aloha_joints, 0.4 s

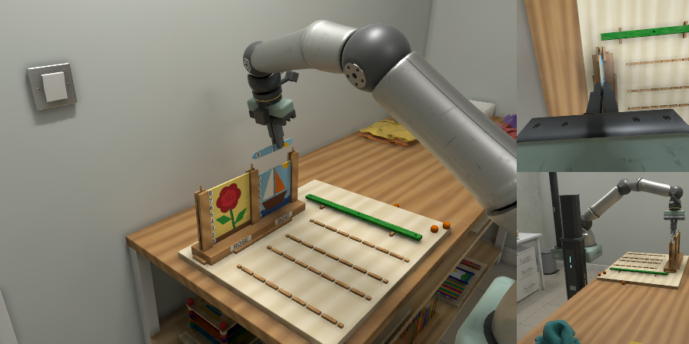R joints 77 47 -36 63 11 72 -107, -80 -642 233, -27 -1 -96, -2 100 0, 3. Torso joints 487. Base. Camera 667 26 593, -65 -64 -40, -70 72 -2
[1.344, 0.825, -0.633, 1.095, 0.188, 1.264, -1.861, 0.03, 0.487, 0.000, 0.000, 0.000]

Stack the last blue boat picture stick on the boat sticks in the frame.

[1.336, 0.842, -0.640, 1.125, 0.203, 1.223, -1.864, 0.00, 0.486, 0.000, 0.000, 0.000]
